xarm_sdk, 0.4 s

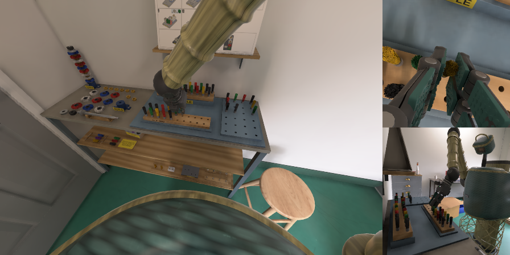R 597 193 93, 55 3 -84, 5 -100 0, 13. Base. Camera 127 20 486, 66 17 -73, 25 -97 0
arm.set_servo_cartesian([597.0, 193.5, 93.3, -179.9, -33.2, 2.7])
arm.set_gripper_position(97)
base.move(0.0, 0.0, 0.0)

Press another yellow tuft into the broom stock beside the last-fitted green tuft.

arm.set_servo_cartesian([598.4, 192.1, 80.0, -180.0, -33.2, 2.7])
arm.set_gripper_position(4)
